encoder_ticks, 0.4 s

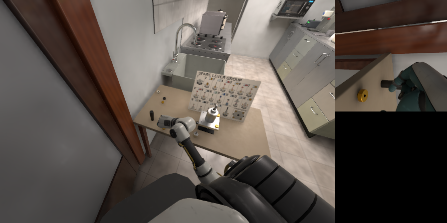R joints -4 12 121 28 -58 -69, 474 -241 67, 61 -27 -74, 47 88 7, 22, tips 15 21 125, 15 73 125, 6 44 74, -10 40 66, -21 39 59. Torso joints 333. Base. Head -29 46. Camera 83 -42 672, 58 -33 -74, -48 -88 2
1997,2190,3422,2367,1386,1259,22,15,21,125,15,73,125,6,44,74,-10,40,66,-21,39,59,333,0,0,2048,1723,2569

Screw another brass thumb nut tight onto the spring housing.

1990,2194,3415,2401,1375,1201,22,15,21,125,15,73,125,6,44,74,-10,40,66,-21,39,59,333,0,0,2048,1723,2569
